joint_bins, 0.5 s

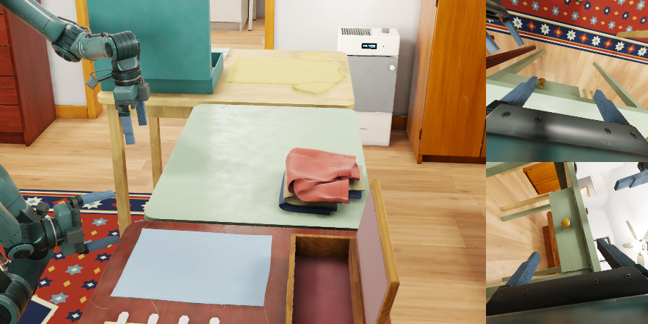R joints 30 26 -112 63 -89 -69 -117, 406 -95 667, 87 49 0, 1 -1 100, 110. L joints 41 21 -55 96 41 -100 49, 448 85 810, 9 -1 -100, 11 99 0, 109. Torso joints 405. Base. Camera 707 -1367 1414, 0 90 -43, 100 0 0

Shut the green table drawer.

done
